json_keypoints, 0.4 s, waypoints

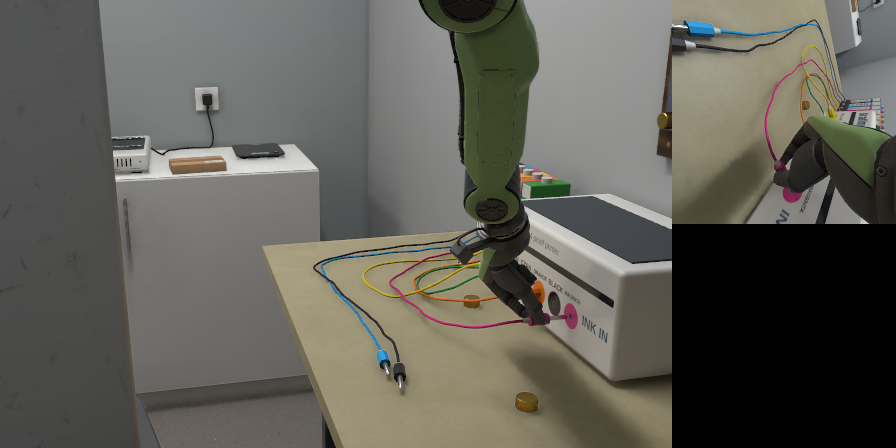R 79 -680 62, -36 -50 -79, 93 -16 -33, 3, tips 15 36 125, 15 62 125, 7 45 65, -10 42 58. Base. Camera -643 -54 461, 87 -40 -28, -42 -91 -1
{"arm": {"points": [122.7, -620.7, 156.6, 68.8, -678.4, 65.5, 89.8, -682.0, 58.2], "thumb": [15.0, 35.9, 124.5], "index": [15.3, 62.3, 125.3], "middle": [6.9, 44.5, 65.5], "ring": [-10.1, 42.1, 58.1]}, "base": [0.0, 0.0, 0.000]}

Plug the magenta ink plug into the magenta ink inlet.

{"arm": {"points": [121.2, -627.9, 156.8, 67.6, -685.9, 65.9, 86.1, -689.6, 59.5], "thumb": [14.8, 42.1, 122.6], "index": [16.4, 55.5, 123.4], "middle": [6.8, 44.6, 64.9], "ring": [-10.1, 42.1, 58.2]}}
